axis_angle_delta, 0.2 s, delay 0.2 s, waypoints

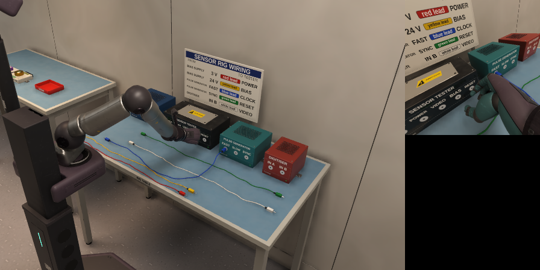R 607 -181 102, 56 51 -65, 67 -74 0, 14, tips 15 26 124, 15 67 125, 6 43 74, -10 41 66, -21 39 59. Base. Camera -628 -1135 1077, 69 49 -53, 60 -80 3

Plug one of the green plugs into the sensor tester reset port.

position: -1.1 8.5 0.0; rotation: -0.16 0.12 0.98 20.3; gripper: 1.3; thumb: 0.0 0.0 0.0; index: 0.0 0.0 0.0; middle: 0.0 0.0 0.1; ring: 0.0 0.0 -0.1; little: 0.0 0.0 0.0
base: 0.0 0.0 0.0
